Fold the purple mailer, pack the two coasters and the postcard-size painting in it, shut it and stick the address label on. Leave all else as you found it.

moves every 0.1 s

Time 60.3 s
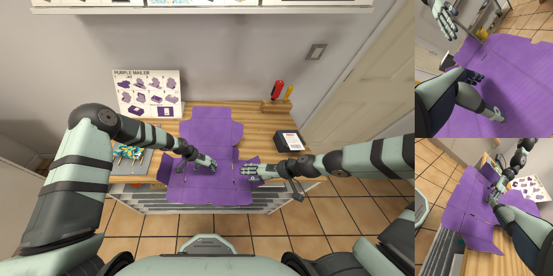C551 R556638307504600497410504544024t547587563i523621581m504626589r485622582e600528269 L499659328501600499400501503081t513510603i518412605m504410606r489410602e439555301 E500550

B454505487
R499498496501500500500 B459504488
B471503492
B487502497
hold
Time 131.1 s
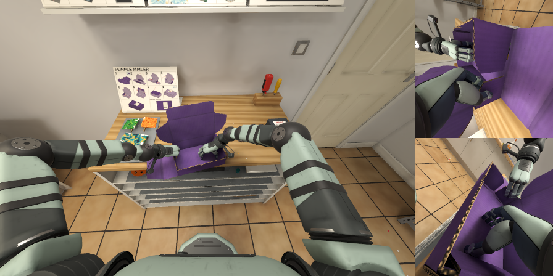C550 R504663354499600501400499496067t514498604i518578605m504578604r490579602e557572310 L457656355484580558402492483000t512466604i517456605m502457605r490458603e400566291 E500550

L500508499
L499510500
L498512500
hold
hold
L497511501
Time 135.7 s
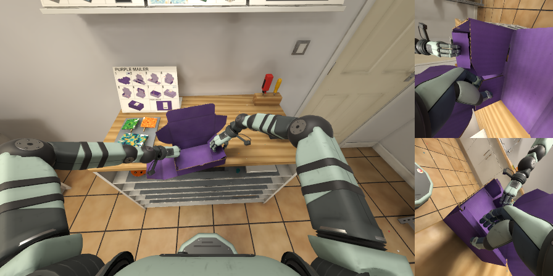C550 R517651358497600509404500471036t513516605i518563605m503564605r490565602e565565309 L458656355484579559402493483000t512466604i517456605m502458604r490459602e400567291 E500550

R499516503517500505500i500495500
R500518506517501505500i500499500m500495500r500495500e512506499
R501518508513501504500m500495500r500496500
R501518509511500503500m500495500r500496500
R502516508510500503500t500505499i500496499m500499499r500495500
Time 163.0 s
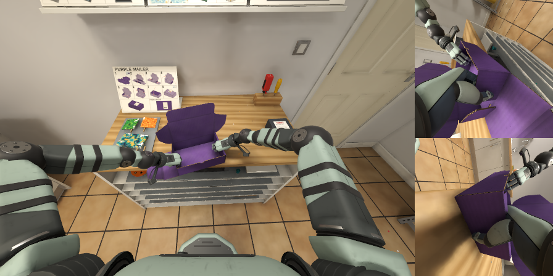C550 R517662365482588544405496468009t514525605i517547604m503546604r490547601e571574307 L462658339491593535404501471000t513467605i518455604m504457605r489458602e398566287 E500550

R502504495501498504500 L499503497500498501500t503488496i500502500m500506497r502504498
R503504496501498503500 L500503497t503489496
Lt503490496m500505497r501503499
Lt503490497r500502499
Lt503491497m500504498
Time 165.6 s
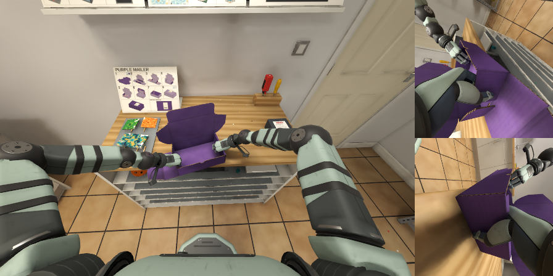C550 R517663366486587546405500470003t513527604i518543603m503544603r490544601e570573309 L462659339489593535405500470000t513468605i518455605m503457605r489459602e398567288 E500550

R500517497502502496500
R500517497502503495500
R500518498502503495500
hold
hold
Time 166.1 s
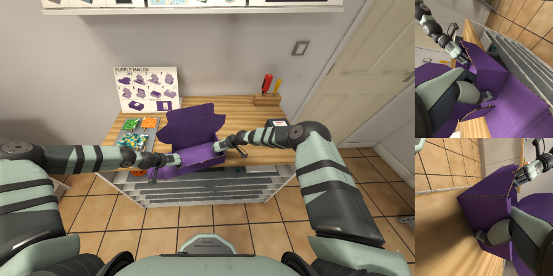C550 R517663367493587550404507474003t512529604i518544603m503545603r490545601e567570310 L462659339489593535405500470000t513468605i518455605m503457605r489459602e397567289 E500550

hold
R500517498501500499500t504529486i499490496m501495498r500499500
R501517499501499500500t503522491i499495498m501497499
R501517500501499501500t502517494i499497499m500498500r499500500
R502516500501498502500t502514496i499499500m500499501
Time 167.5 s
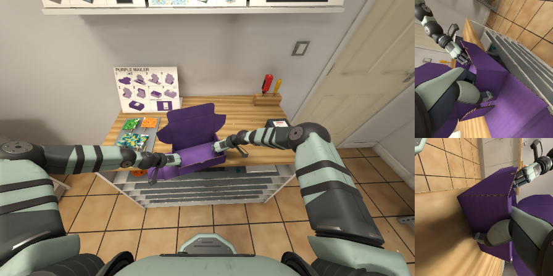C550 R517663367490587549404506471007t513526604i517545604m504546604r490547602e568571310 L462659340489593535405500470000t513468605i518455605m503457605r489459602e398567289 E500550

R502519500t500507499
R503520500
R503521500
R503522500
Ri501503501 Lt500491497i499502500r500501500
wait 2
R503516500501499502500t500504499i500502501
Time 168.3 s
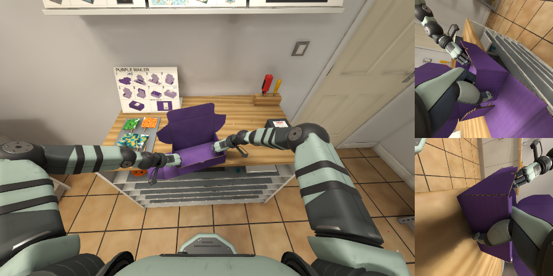C550 R517663368490586549405505471007t512525605i517545603m504546604r490547602e568572310 L462659340489593535405500470000t512467605i517455605m503457605r489458602e398567289 E500550

R502510499500498503500t499500500i499500500
R502504499t500499500m500501500r500501500
R501499499501498504500i500501500 L500502501
R501497500501497506500t501500500m500502500r500502500
R502497500500496508500t500500499i500502500m500502500r500502500
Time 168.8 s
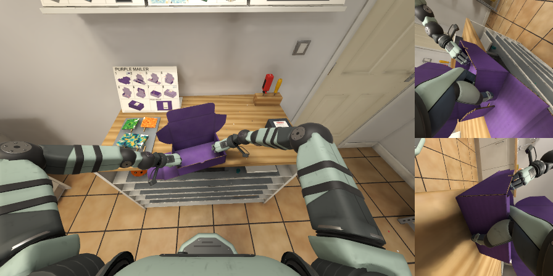C550 R517662365485587547405501468012t513522605i517546603m504547604r490548602e570572308 L462659338489593535405500470000t513467605i517455605m503457605r489458602e398566287 E500550

R503496500499495509500t500497499i500506500m500506500r500506500
R503496500498495508500t500496499i500510502m500510501r500511500
R503498499499497506500i501510502m500509501r500509500
Rt500499500
Rt500502500i501504500m500503500
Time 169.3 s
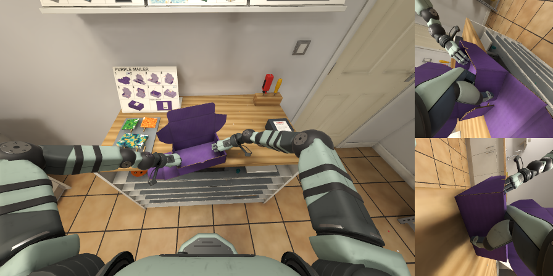C550 R517661365473586544408490462027t513518605i517557605m504558605r490559602e573577307 L462659338489593535405500470000t513467605i517455605m503457605r489459602e397566287 E500550

Ri500502500
hold
hold
R500503500
R500505500
R501506499
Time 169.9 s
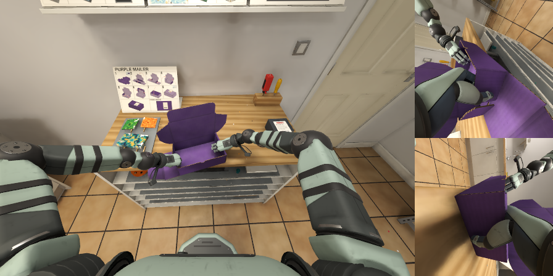C550 R517661365472586544408490462027t513519605i518558605m504559605r490559602e573578307 L462659338489593535405500470000t513467605i517455605m503457605r489459602e398567287 E500550

R501508499
R501510500
R501511500
R502513499
R502515499
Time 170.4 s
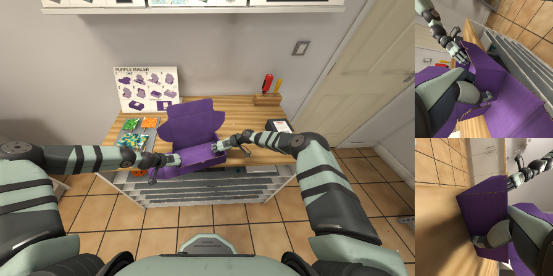C550 R517662366473586544408490462027t513519605i518558605m504559605r490559602e573580308 L462659339489593535405500470000t513467605i517454606m503457605r489459602e398567288 E500550

R502516500
R502518499t500502499
hold
hold
hold
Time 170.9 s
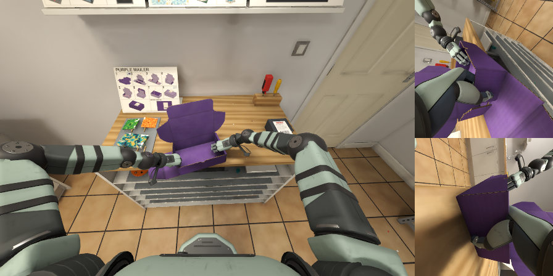C550 R517663367473586543408490463028t512519604i518558605m504559605r490559602e572581309 L462659340489593535405500470000t513467605i517454606m503457605r489459602e398567289 E500550

R504511500500501498500t501503500 L502501501t500491497i500504498m501505498
R505505501498502494500 L504500501t501485495i500507497m501506497r501502499
R504498502498503494500 L505499500t501483493i500508496m501507496
R503492502499503494500t500500501 L504498499t501482493
R502492500t500499500 Li499507497
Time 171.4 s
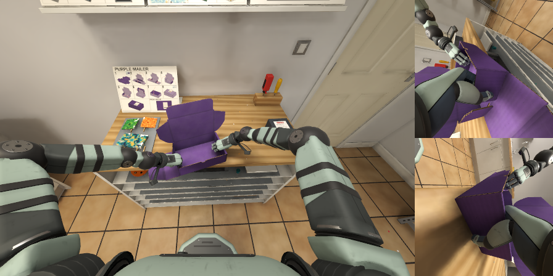C550 R519662366484590540406498467025t513521604i518558605m504559605r490559602e570573307 L463658338489593534405500470000t513467605i518455605m504457605r490459602e398566287 E500550

L501498497t501483493
R501498497500500500500t500499500
Rt500501500i500499500m500499500r500498500
R500499499t500504500i500495500m500495500r500495500
hold
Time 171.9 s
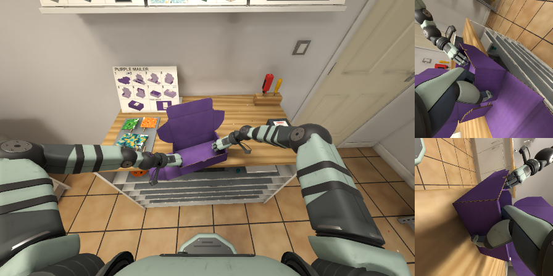C550 R519661366485590540406499467023t513521604i518557605m504558605r490557602e570572308 L463658338489593534405500470000t513466605i517454605m504457605r490459602e398566287 E500550

Rt500504500i500495500m500495500r500495500
Rt500499500i500495500m500495500r500495500
Ri500495500m500495500r500495500
Ri500495500m500495500r500495500
Ri500495500m500495500r500495500
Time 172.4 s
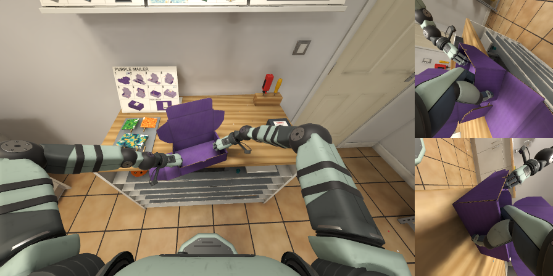C550 R519661366485590540406499467016t513522604i518550605m504550605r490550602e570572308 L463658338489593534405500470000t513466605i517454605m504457605r490459602e398566287 E500550

Ri500495500m500495500r500495500
Ri500494500m500495500r500495500
Rt500502500i500496500r500496500
Rt500507499i500497498m500499499
Rt501515497i499494497m500498498r500495500
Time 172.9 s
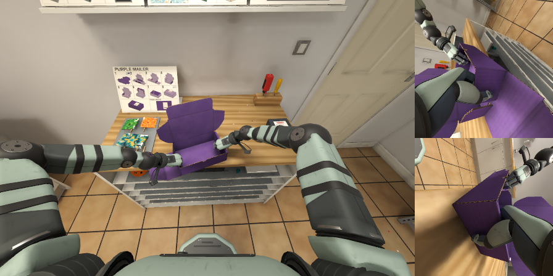C550 R519661366485590540406499467008t513522605i518543606m504544605r490543603e570572308 L463658338489593534405500470000t513466605i517454605m504457605r490459602e398566287 E500550

Rt502520494i499492495m500496497r500497498
Rm500496498r501495498
Ri500492497r501494497
Rr501495498
R501499496500502501500 L500499500500502500500
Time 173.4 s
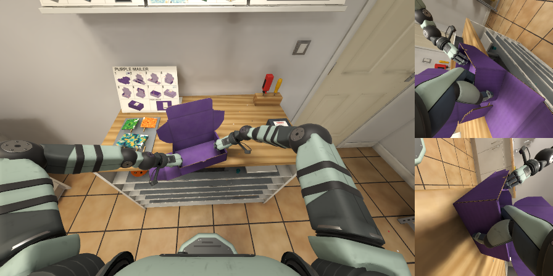C550 R519661366485590540406499467005t513525604i518542605m503543604r489543603e570572308 L463658338489593534405500470000t513466605i517454605m504457605r490459602e398566287 E500550

R502499492500505501500 L499499502500505500500t500484494i500509497m500508496
R503499488500508500500 L498499503500507500500
R504499486500509500500 L497499503500509500500
R504499485500509500500e510491497 L497499504500509500500
R504499486500509500500e510493497 L497499504501509500500
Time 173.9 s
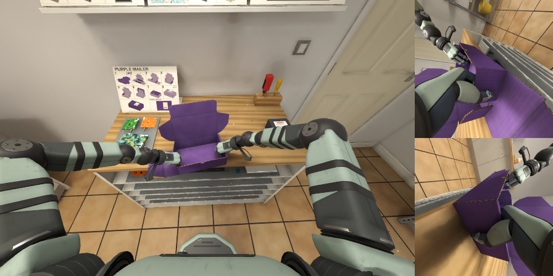C550 R521661360491590542402499481005t513525604i518542605m503543604r489543603e574566306 L462658340494593535401500484000t513467605i518455605m503458605r490459602e399565287 E500550

R503499486500509500500 L498499504501509500500
R503499487500509500500 L498499504500508500500
R502499488500507500500 L499500503500506500500
R502499491500505500500 L499500502500505500500
Rt501517495r501494497
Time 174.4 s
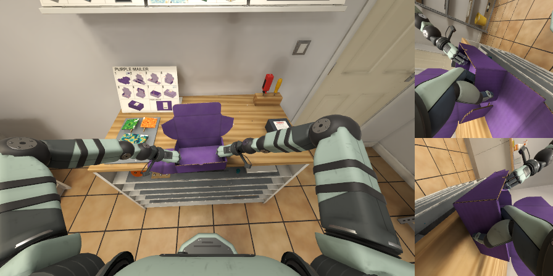C550 R522661354496590543400499494005t513525604i518542605m503543604r489543603e577562305 L461658343499593536400500497000t513467605i518455605m503458605r490460602e400565288 E500550

hold
hold
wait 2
R500498498 L501498497
hold
L500499498
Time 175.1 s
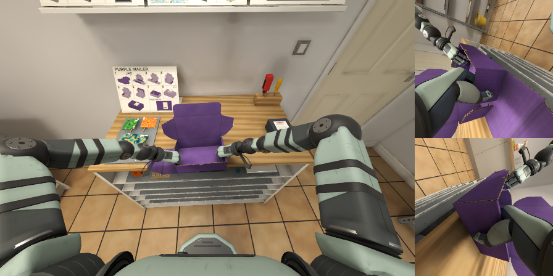C550 R522661354496590543400499494005t513525605i518542605m503543604r489543603e577562305 L461658342499593536400500497000t513466605i518455605m503458605r490460601e400565288 E500550

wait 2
Rt501513496i499495498m500497499r501495498 Lt500480491i499510495m501508495
Rt500505499i500498499m500499500r500498499 Lt502469483i498517491m501511493r500502499
Rt500499500i500501500m500501500r500501500 Lt503466480i498519490m501513492r500503499
hold
Rt500499500i500501500m500501500r500501500
Ri500501500m500501500r500501500
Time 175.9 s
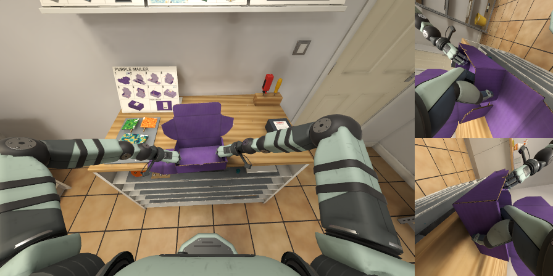C550 R522660354496590543400499494009t512522605i518543605m503544605r489544603e577562305 L461658342499593536400500497000t514465604i518455605m504458605r489460602e400565288 E500550

Rt500497500i500503500m500503500r500503500
Rt500495499i500509500m500509500r501507499
Rt500493499i500514500m500513500r501512499
Rt500496500m500511501
Rt500499500r500509500
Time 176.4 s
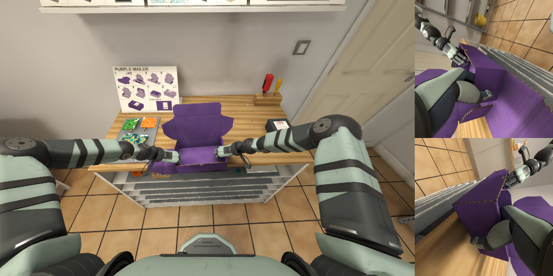C550 R522660354496590543400499494028t512516604i518557605m503557605r490556602e577562305 L461658342499593536400500497000t514465604i518455605m504458605r489460602e400565288 E500550

Rt500502500r500504500
R501496499499500500500i500502500m500502500r500503500
R502479498492499499500t500498500i500505500m500505500r500505500
R503460497485497499500t500493500i500509500m500508500r500508500
R503452497481497499500t500490500i500511500m500511500r500511500
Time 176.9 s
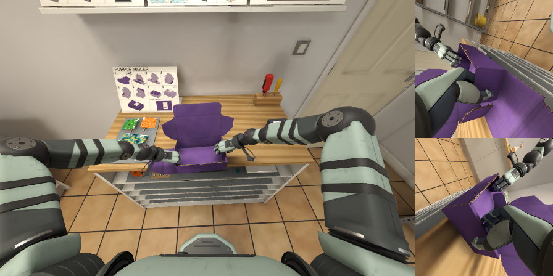C550 R523649353496596529400499491038t512514604i518565605m503564605r490565602e577555303 L461658342499593536400500497000t514465604i518455605m504458605r489460602e400565288 E500550

R500455497481497499500t500499500i500501500m500501500r500501500
R483471499486498499500t500499500i500501500m500501500r500501500
R466490500492499500500t500497500i500502500m500503500r500502500
R458504501495500500500t500492500i500508500m500508500r500508500
R460510501496500500500t500490500i500510500m500510500r500510500
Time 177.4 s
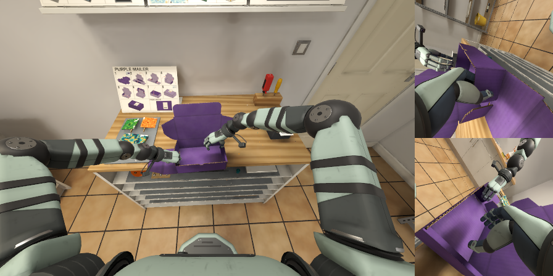C550 R509641353497600509401498490052t512507604i518572605m503572606r490572602e568552304 L461658342499593536400500497000t514465604i518455605m504458605r489460602e400565288 E500550

R473523500496500500500t500491500i500509500m500508500r500509500
R487535499496500501500m500505500 Lt500474487i498515493m500510494
R496541499496500501500 Lt500491497i499505498m500504498r500501500
R500540500496500500500 Lt500501500i499500500m499500500r500499500
R500532499 Li499499500m499499500
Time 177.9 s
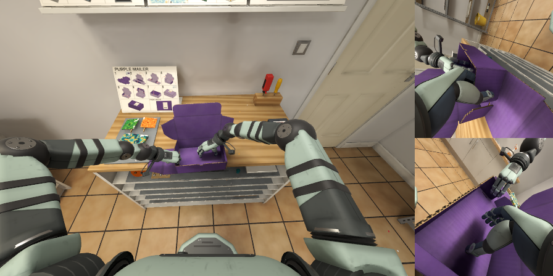C550 R503661353497600500401497490066t512500604i518579605m503578606r490579602e559569308 L461658342499593536400500497000t514468605i518454605m504457605r489460602e400565288 E500550

R500521498 L500496499i500499500m500499500r500498500
R501511498 L501481499t500500499i501499500m500499500
R502509498 L501465499t500502499i501497499m500497499r500497500
R503512498t500502501 L501459499t499507499i500493499m499492499r500493500e493480488
R504515498t500503501 L502462500t499510500i499491500m499489500r500489500
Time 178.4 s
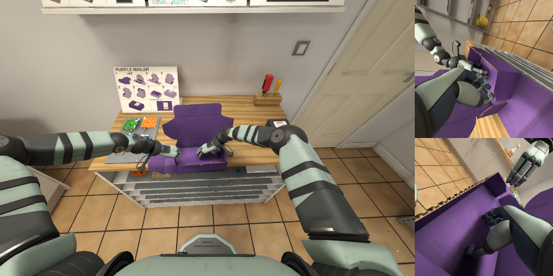C550 R502664355498600502401498489069t513497604i518579605m503578605r490579602e557575310 L461644343499593537400500497009t514472604i519448605m504451604r489454602e398558286 E500550

R504515498t500504501m500501500 L502477501t499511501i499489501m499488501r500487500
Rt500505501 Lm500491501
Rt500506501m500502500 Li500496500r500491500
Rt500507501 Lt500502500i500499500
hold
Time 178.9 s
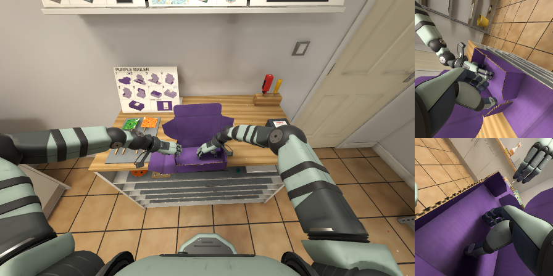C550 R502664355499600502401499489069t513497604i518579605m504578604r490579602e556575310 L461640343499593536400500497028t513481605i518440605m504440605r489440602e398555285 E500550

Rt499508501i499500500m499502501
Rt499508501m499502501 L501500502
Rt499509500i499499500 L502500503
Rm499502501 L502500503
Rt498509501
Rt498509501
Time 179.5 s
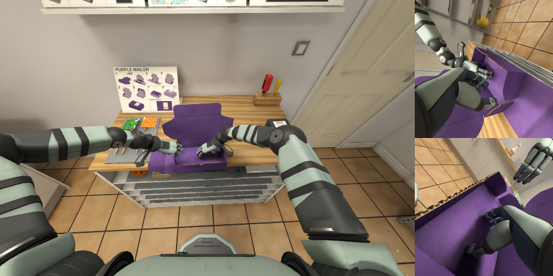C550 R502664355499600502401499489068t513499604i517578605m504580605r490579602e556575311 L461640344499593536400500497029t513481605i518440606m504440605r489439602e398555285 E500550

Rm499501501
Rt498509501 L503499496t500502500i500499500m500499500r500499500
R503515497499500501500t498510501m498501501 L514497482t500505500i500496500m500495500r500495500
R503515497499500500500 L516496470499499498500t500508500i500492500m500492500r500492500
Rm498500502 L496498466498498493500t500508500i500492500m500491500r500492500
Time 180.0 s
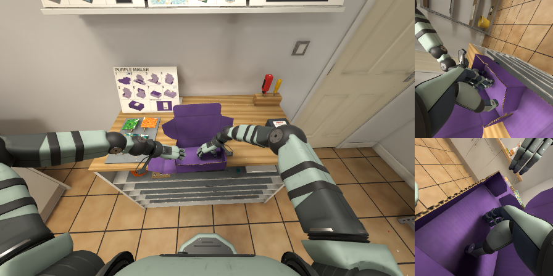C550 R502664355499600502401499489068t513499604i517579605m503580605r490579602e556575310 L465639334501593536400502496040t513487605i518434606m504434606r489433602e396554283 E500550

R503515497498501500500t498510501i501500500 L474501468497496487500
Rt498510501 L463505470496494481500
Rt498510501 L461507472496492478500
Rm499499502 L462509473496492477500
R503515498t498511501 L466514477495492477500
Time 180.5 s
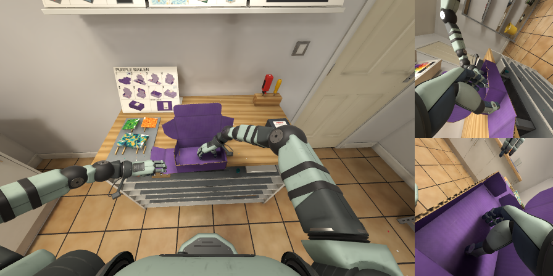C550 R502664355499600502401499490068t512498604i518578605m503579605r490579602e557575311 L446642318532589532409538482048t513491605i518431606m504430605r489430602e378571253 E500550

Rt498512501 L477525485495493479500
Rm499499502 L485535492496494482500
L491537497497494485500
R503516498499500499500t499512501 L497533500497495486500
L501530502497495487500
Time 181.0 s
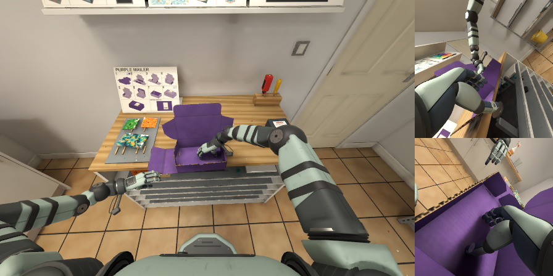C550 R502664355498600502401499490067t513499604i518578605m504580605r490579602e556575311 L441659314555578530428563470048t513491605i518430606m504430605r489430602e379580258 E500550

Rt498513501 L502531502498495488500
L502535502498496488500
Rm499498501 L502538502498496488500
L502529501498497492500
L501514500499498497500
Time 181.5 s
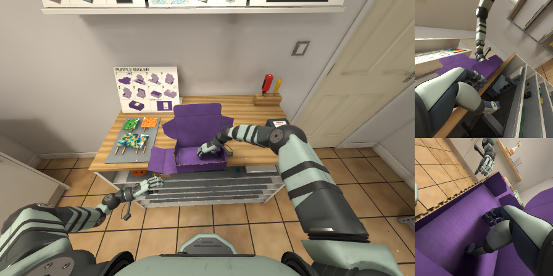C550 R502664355499600502401499490067t513499605i518578605m504579605r490579602e556575311 L442674315567567532443574463048t513491605i518430606m504430605r489430602e389604266 E500550

L501503501500499499500
Rt498514500
Lt500499500m500501500
Rt498515500m498498502 L501487502500500502500t500495500i500503500m500504500r500504500
L501464502501501504500t500492500i500507500m500507500r500507500
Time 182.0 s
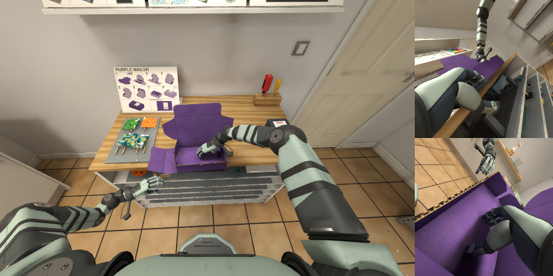C550 R502664355499600502401499490068t513499604i518578605m503580605r490579602e556575311 L443672315567567532444574463046t513489605i518431606m504431605r489431602e388603266 E500550

Rm498497502 L501453502502501508500t500489500i500510500m500510500r500510500e473442483
L502455502502502512500t500489500i500511500m500511500r500511500e474447466
Rt498515501 L503459501502504513500t500495499i500504499m500502499r500506500e480461458
R502515498m499496502 L505461512503505515500t500500499i500502500m500501500r500500501
L507463527503505518500t500499500i500503500m500503500r500501500
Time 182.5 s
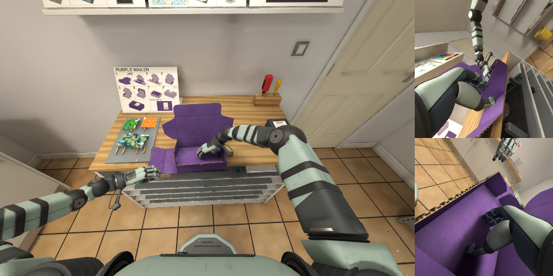C550 R502664355499600502401499490067t512499604i518578605m503580605r490579602e556575311 L443647319550580533425559471025t513479604i518442605m504441605r489441602e377579251 E500550

L507473541503505520500t500491498i500505499m500503499r500503500
Rt499516501m499496502 L507485550504505521500t500501500i500501500m500501500r500501500
L508492555504505521500t499500500i500501500m500502500r500502500
L509494556504505521500t500494499i500504500m500502500
L508503551504504520500t500502500i499500500m500501500r500501500
